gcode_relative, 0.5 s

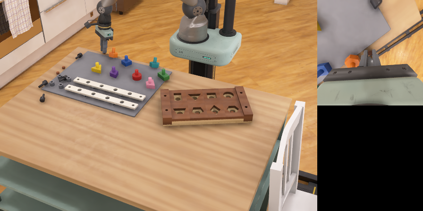R 279 -391 24, 11 -7 -99, -55 -84 0, 12. Camera 1871 694 1098, -72 -35 -60, -43 90 -1

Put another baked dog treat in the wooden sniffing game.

G91 G1 X2.2 Y6.3 Z38.3 A0.0 B0.0 C0.5 S9.3
